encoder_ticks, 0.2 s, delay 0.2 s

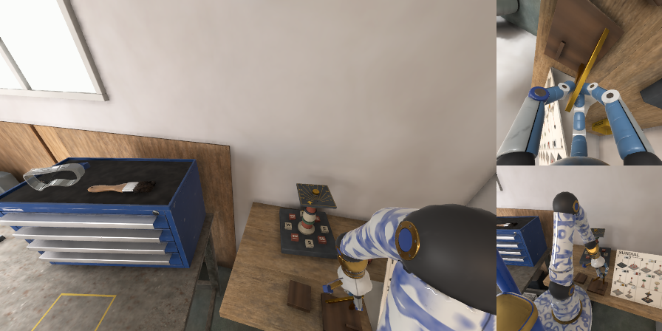R joints 6 14 0 137 -36 33 26, 361 -113 100, -1 -32 -95, 100 -2 0, 7, tips 0 -16 147, 7 5 148, -9 5 147. Torso joints 574. Base. Camera 27 172 770, 82 19 -53, 23 -97 0
2112,2205,2043,3607,1639,2422,2348,7,0,-16,147,7,5,148,-9,5,147,574,0,0,2048

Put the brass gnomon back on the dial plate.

2114,2201,2044,3607,1642,2426,2343,3,0,3,137,-12,-8,132,9,-6,134,574,0,0,2048
